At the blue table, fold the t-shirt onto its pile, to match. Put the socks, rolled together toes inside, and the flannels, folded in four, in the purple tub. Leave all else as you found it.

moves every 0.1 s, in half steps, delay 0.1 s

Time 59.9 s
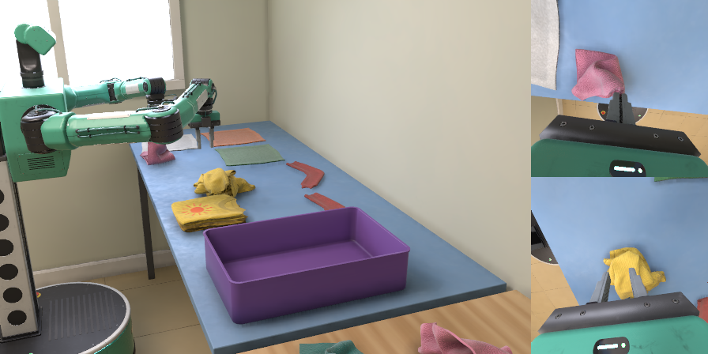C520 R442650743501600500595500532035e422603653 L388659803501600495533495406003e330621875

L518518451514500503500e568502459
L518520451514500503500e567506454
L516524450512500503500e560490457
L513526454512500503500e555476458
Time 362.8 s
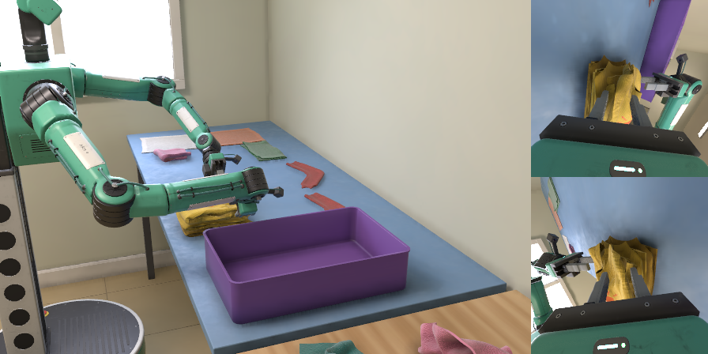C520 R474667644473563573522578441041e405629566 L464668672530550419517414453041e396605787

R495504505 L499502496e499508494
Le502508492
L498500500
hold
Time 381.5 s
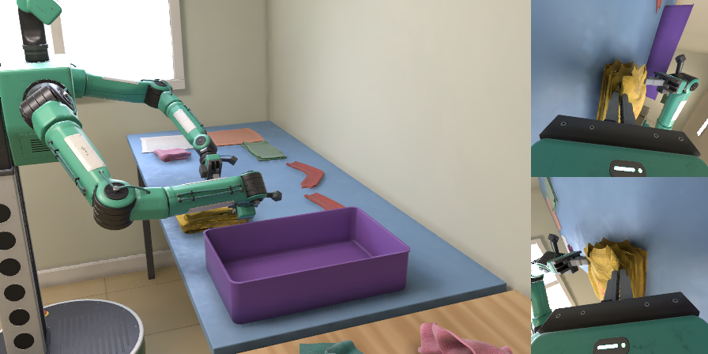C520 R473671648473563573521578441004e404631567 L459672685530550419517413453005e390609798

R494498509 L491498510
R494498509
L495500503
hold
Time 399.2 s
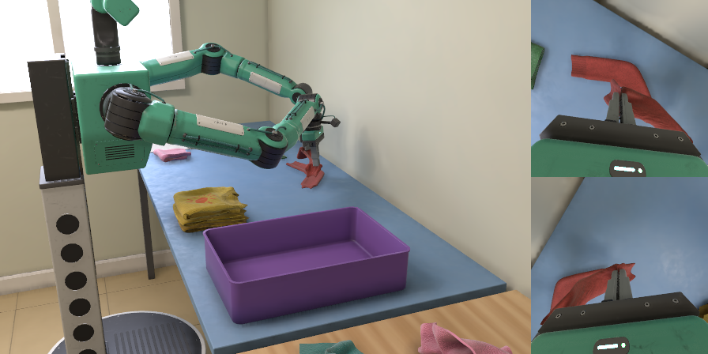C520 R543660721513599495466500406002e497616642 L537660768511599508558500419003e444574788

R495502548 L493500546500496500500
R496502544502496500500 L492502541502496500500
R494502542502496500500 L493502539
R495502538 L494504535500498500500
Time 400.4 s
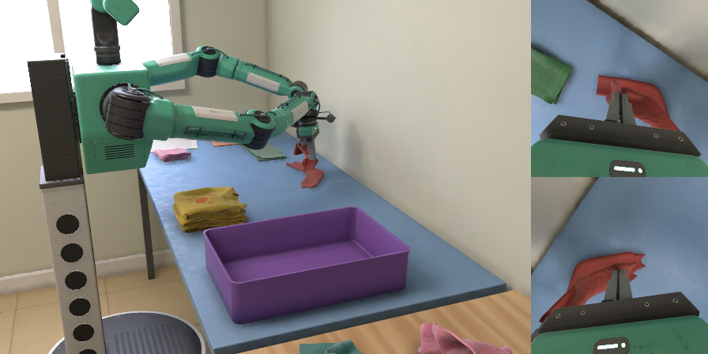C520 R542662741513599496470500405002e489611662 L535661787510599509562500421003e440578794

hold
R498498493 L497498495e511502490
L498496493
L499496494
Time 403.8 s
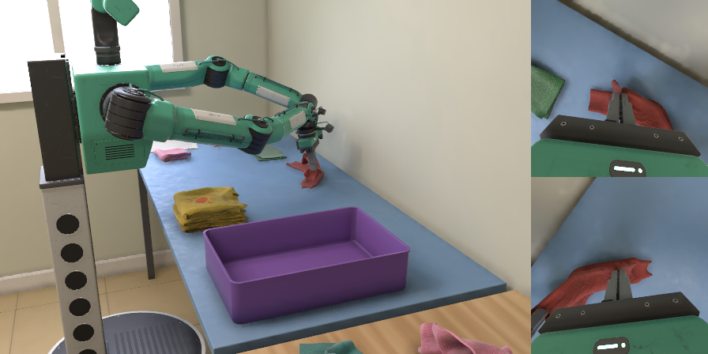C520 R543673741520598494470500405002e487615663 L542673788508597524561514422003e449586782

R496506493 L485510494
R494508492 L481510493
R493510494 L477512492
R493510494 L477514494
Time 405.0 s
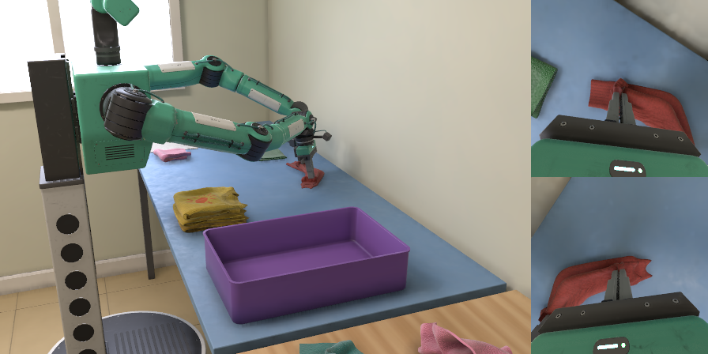C520 R541680740517598494470500405002e486620661 L534681786510598515562506422003e444587790

R497504495503500503500 L497502497492500498500
R497504495501500502500 L497502497494500499500
R497502497501500504500 L497500497494500499500
hold
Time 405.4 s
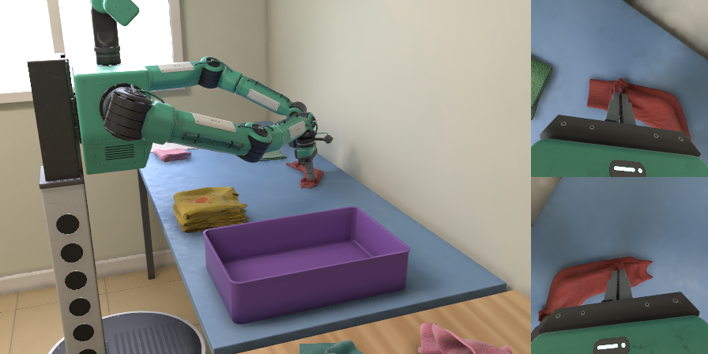C520 R540681739514599496470500405002e486620661 L534681786511599510562501421003e442588792

R499498498 L498498500498500500500
L499498498
hold
hold
hold
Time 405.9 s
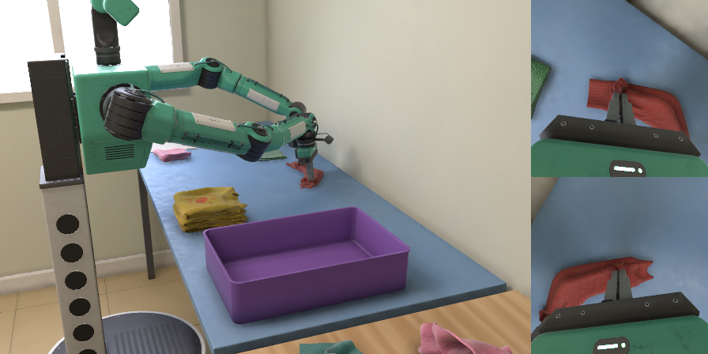C520 R540681740514599496470500405002e486620661 L534682786511599509562500421003e442588792

hold
L499498498
R499500496
R499502496 L499500498
R497502497
R497500497 L499500498
hold
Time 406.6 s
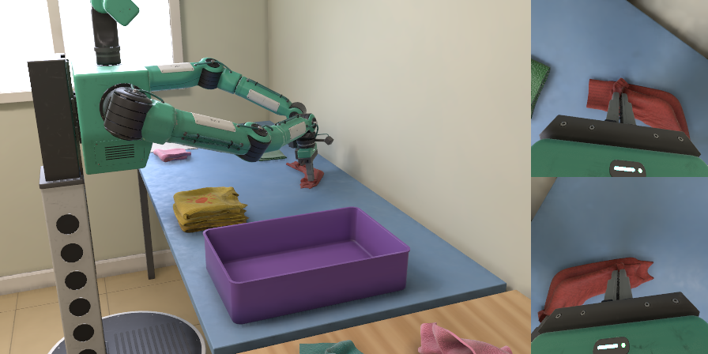C520 R540682739514599496470500405002e486620662 L534682786511599509562500421003e442589792

R499500496
R497502495 L497498497
R487500493 L489500495
R478500491500502500500 L479498493
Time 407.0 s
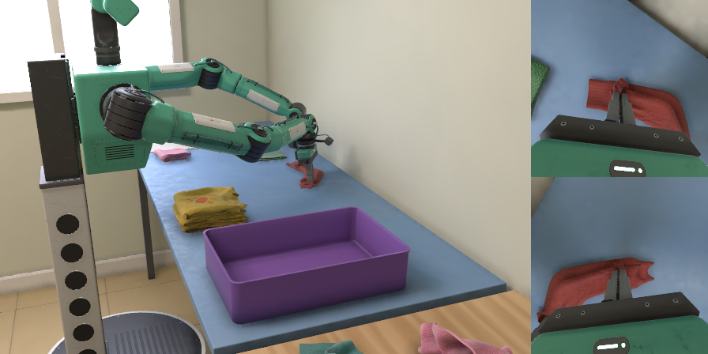C520 R540683739514599496470500405002e486621660 L533683786511599509562500421003e442589792

R469500491 L471498493500502500500
R464500489 L465500492
R460500488500502500500 L463500491
R457500490 L461500491500502500500
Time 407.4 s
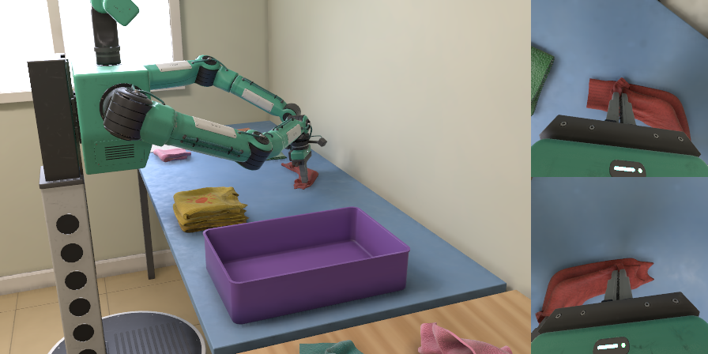C520 R532683737514599496468500405002e487626655 L526683784512599509561500421003e437586797

R455502491500502500500 L457500490
R451500490500502500500 L455500491500502500500
R449502490500502502500 L454502493500502500500
R449502492500504502500 L452502495500502502500
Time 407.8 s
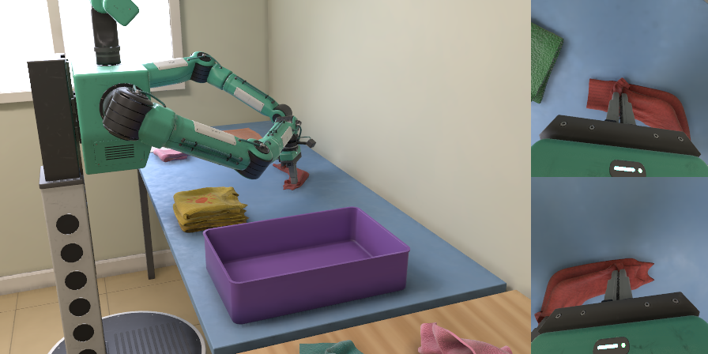C520 R522684736514599495467500406002e486632650 L517683783512599508559499420003e431584803

R446502495 L450502496500504502500
R444504495500502500500 L448504496
R444506495500502500500 L448504496500502500500
R446506495500504500500 L448504496502504500500
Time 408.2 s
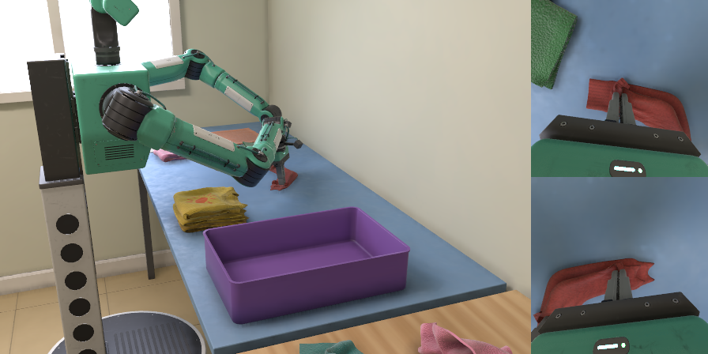C520 R510684735514599495465500406002e485637647 L506684782512599508558499418003e424582809

R443506497 L449506500
R442508501500502502500 L448506502500502502500
R444508503500504502500 L447506506500504502500
R445508505 L449506508
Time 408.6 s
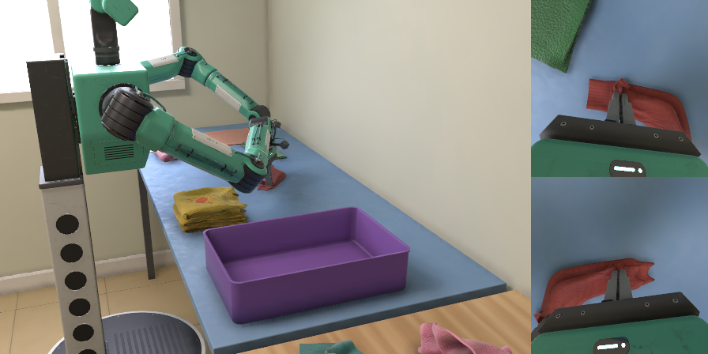C520 R498684735513599495462501407002e482641647 L495684783513599508555499417003e417581814

R447508506500504500500 L451506509500504502500
R449508508 L453506509
R451508509500502502500 L456506510501502502500
R455508508498502501500 L458506511501502502500
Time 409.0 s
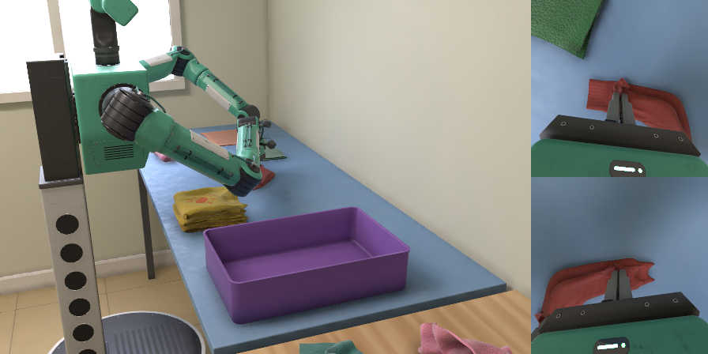C520 R487684738513599495460501408002e478644649 L486684785513599507554499416003e409580818

R461508509 L460506511
R463508510500502500500 L464506512500502500500
R465508508 L469506511500504500500
R472506506500502502500 L473504508
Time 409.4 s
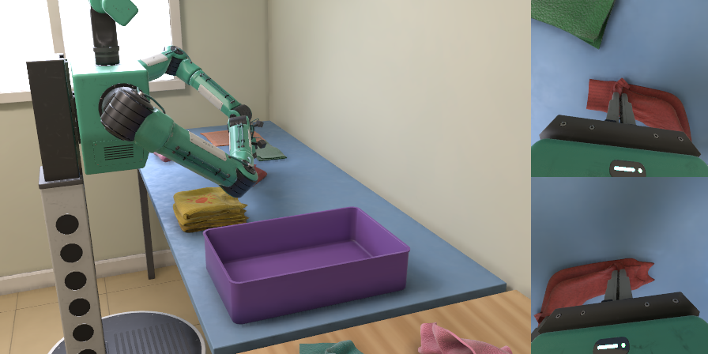C520 R480684740514599495459501409002e475646652 L478684787513599507552499414003e401580821

R483506502 L483504504
hold
R499506498500500500500
hold
hold
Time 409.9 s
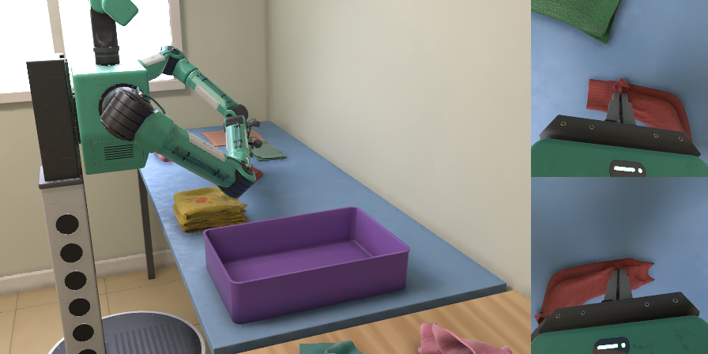C520 R478684740513599494458500409002e474647653 L476684788513599507552499414003e400580822

R499502498500500500510
R497504497
R497504495
R498504493500500500506
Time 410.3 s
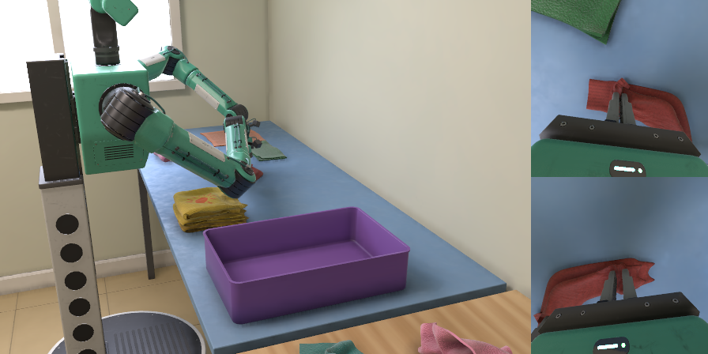C520 R477684740513599495458501409012e474647653 L476684788513599507552499414003e399580822

R496504491
R496504491498500500506
R498504491
R498502491
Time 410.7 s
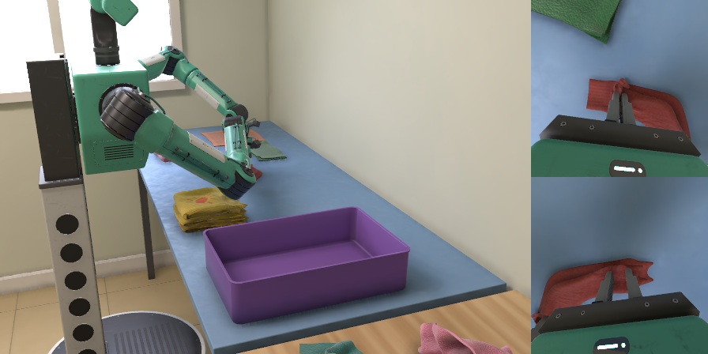C520 R476684739513599494458500409023e474648652 L476684788513599507552499414003e399580822

R498502491e508496494
R499500494e512490495
R501490494e515484497
R499476496e520476501
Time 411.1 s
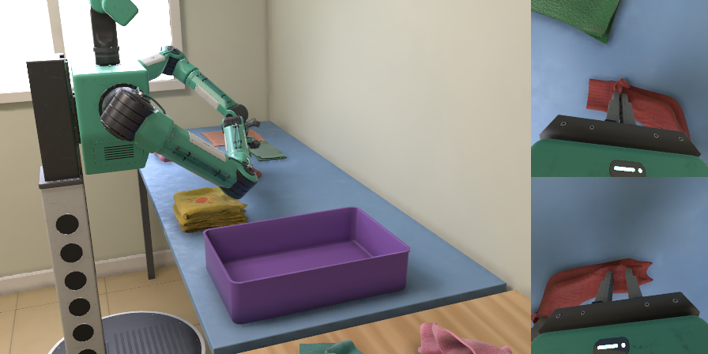C520 R476683738513599494458500409023e476646651 L476684788513599507552499414003e399580822

R497458495e531460501
R498450493e537448501
R499466494e527462500
hold
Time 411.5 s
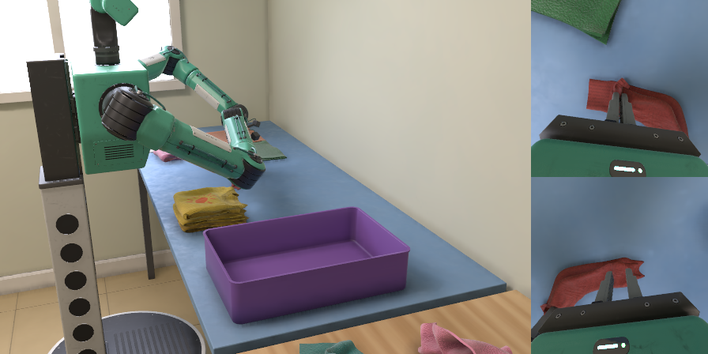C520 R476675737513599494458500409023e482637651 L476684788513599507552499414003e400580822

R499498498
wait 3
R500500498
R502500499
hold
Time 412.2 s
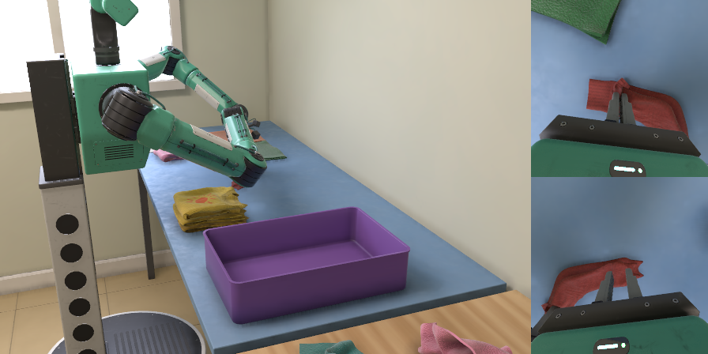C520 R476675737513599494458500409023e483637651 L476684788513599507552499414003e399580822

hold
hold
R503478488e516480494
R507458479e534458486
R511446472e544440478
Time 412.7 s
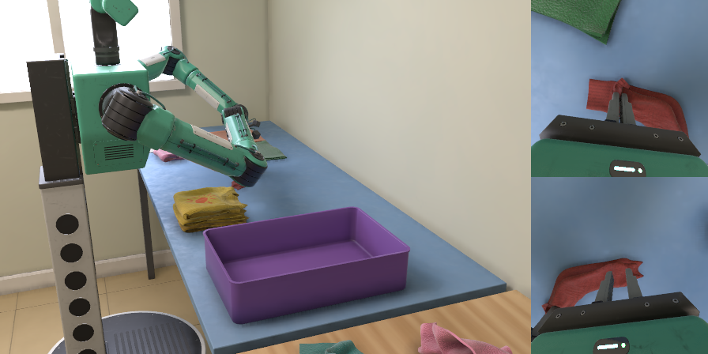C520 R477672736513599494458500409023e486633649 L476684788513599507552499414003e399580822

R512444466e547430474
R515438463e549422468
R519438457e546418464
R522444452500498500500e542420454
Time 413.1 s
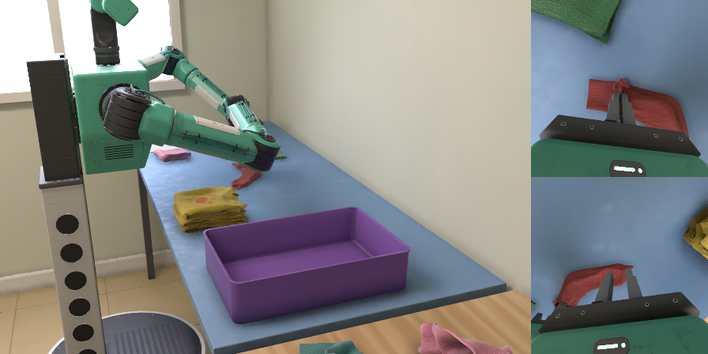C520 R480660728513599494458500409023e497616642 L476684788513599507552499414003e399580822

R523450446502496500500e540416446
R527458439501490502500e534426436
R532462436499482504500e525452430
R537464433499478504500e518472424
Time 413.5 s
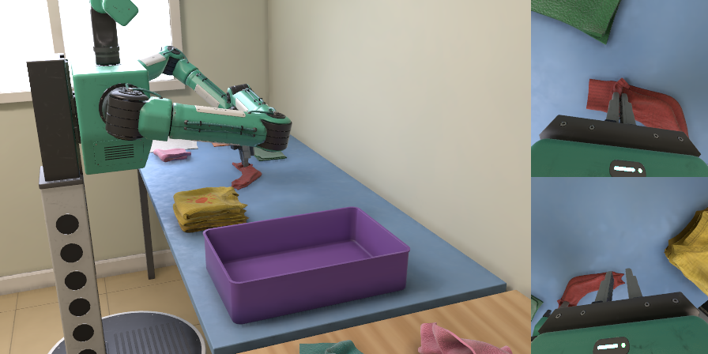C520 R486650716513599496464501407023e504601628 L476684788513599507552499414003e399580822

R540464427501478502500
R545466424501478502500
R547470423500478502500
R550474421500478502500
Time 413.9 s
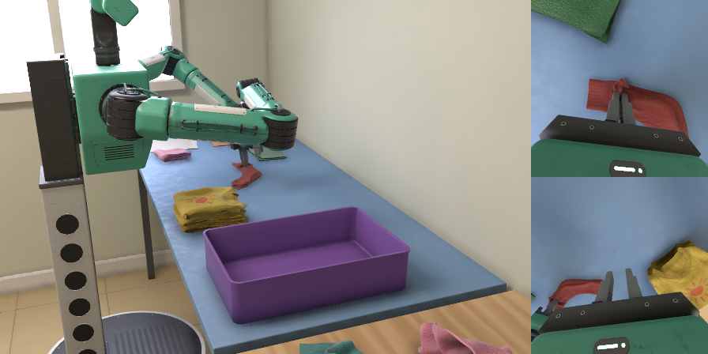C520 R495642700511599498480501402023e506597609 L476684788513599507552499414003e399580822

R550476421501478502500
R552480422501478502500e490486411
R554482422500480502500e487486417
R551486426500482502500e485490426
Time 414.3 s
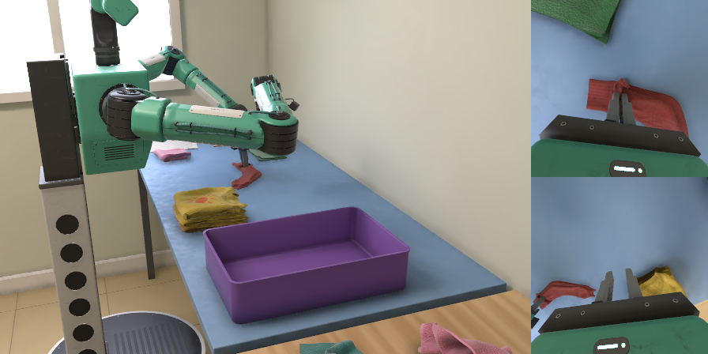C520 R506638684510599501497501400023e504594590 L476684788513599507552499414003e399580822

R548490429500482502500e482496428
R547492433500484500500e482494438
R544494438500486500500
R538496445500488500500
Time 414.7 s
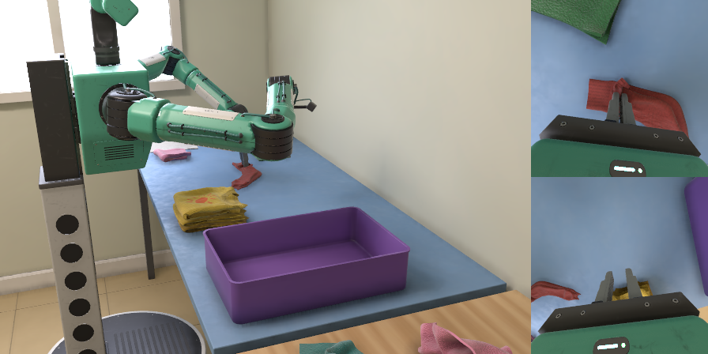C520 R517636669509600503510502400023e500593575 L476684788513599507552499414003e399580822

R532498454500490502500
R519498474
R506498491500498500500
hold
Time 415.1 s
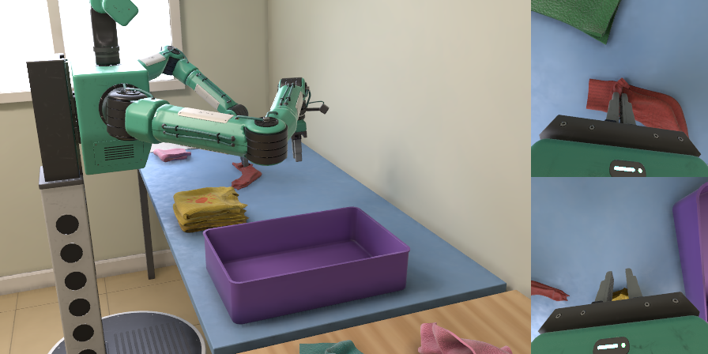C520 R523636661507600503516502401023e498593570 L476684788513599507552500414003e399580822

hold
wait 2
R498498501
hold
hold
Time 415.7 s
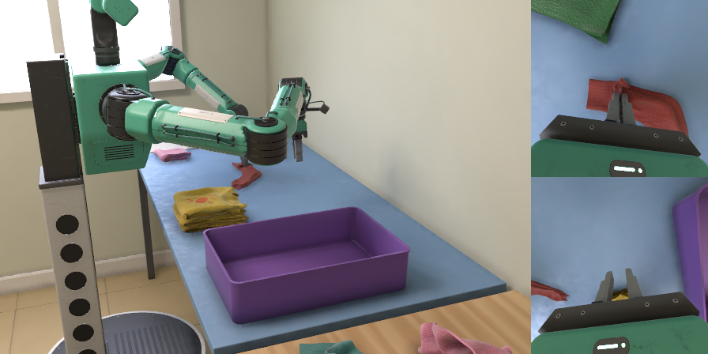C520 R523635661508600503516502401023e498593570 L476684788513599507552499414003e399580822

R498500500
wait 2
L499494498507500504500
L500486498512500509500e523502491
L503480497518500512500e529506489
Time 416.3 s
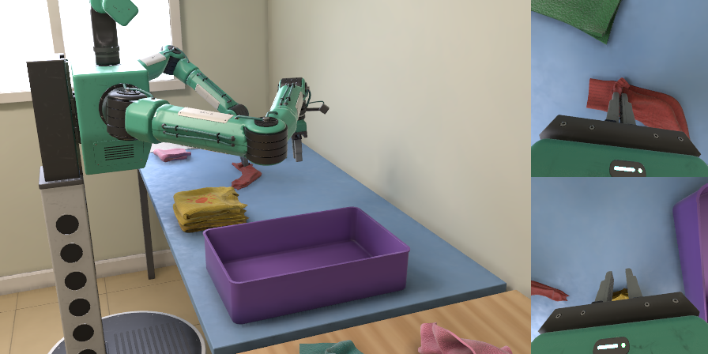C520 R523636661508600503516502401023e498594570 L476683787510599512552505415003e401580821

L503476495520500513500
L504474493523500514500
L502476492525500514500
L502476492527500517500e554498472
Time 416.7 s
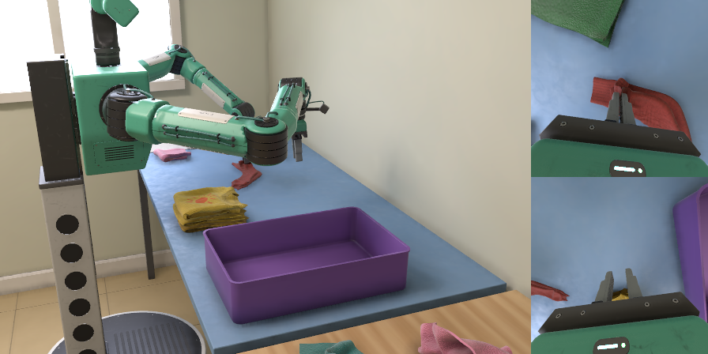C520 R523636661508600503516502401023e498593570 L477678786500596528550524417003e411578817

L501478494529500517500e555510470
L501482494529500517500e555508468
L501486496529502517500e561500459
L501490496527500517500
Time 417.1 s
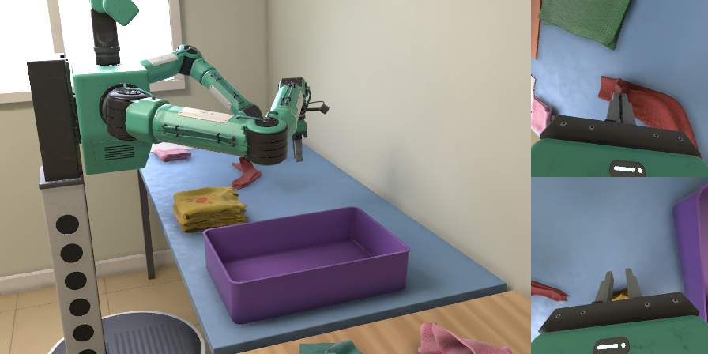C520 R523636661508600503516502401023e498593570 L478674785488587548545547424003e422578810

L500494498525500514500
L498498501523500514500
L495502505521500513500
L493504504518500510500
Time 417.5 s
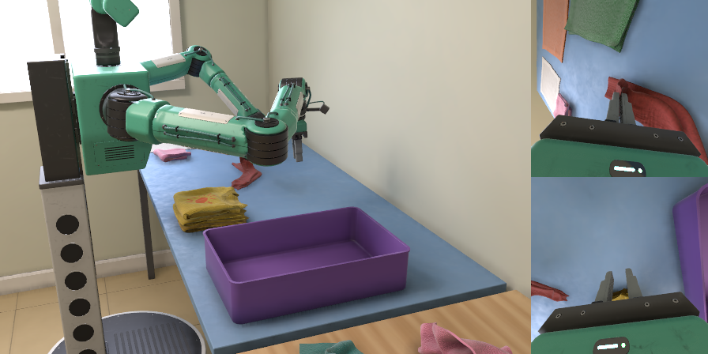C520 R523636661508600503516502401023e498593570 L478674785479576562539565434003e431579803

L495504505515500508500
L495502503509500506500
hold
hold
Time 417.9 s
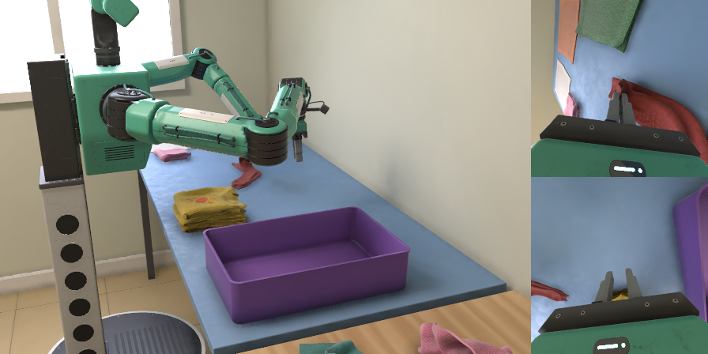C520 R523636661508600503516502401023e498593570 L477674786476570567536571439003e435581800

hold
hold
hold
L500500502
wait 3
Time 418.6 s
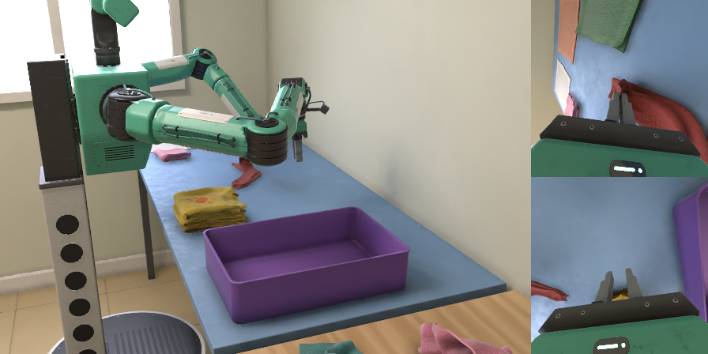C520 R523636661508600503516502401023e498593570 L478675786476570567536571439003e434581800

L499492496
L499486494
L502480490500500498500
L505478489
L505476489
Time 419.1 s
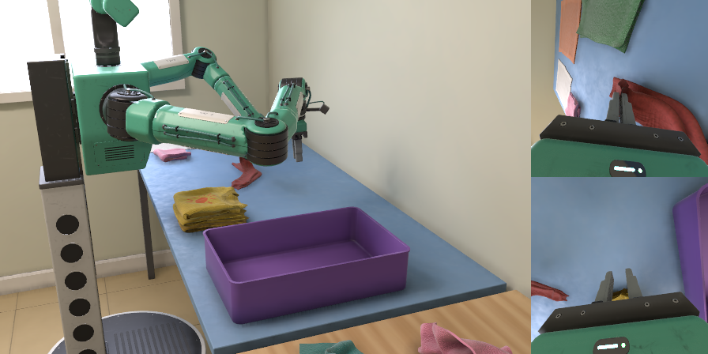C520 R523636661508600503516502401023e498593570 L478672785476570567537570439003e435579800

L503476488
L503478488e509484490
L502484490e506488493
hold
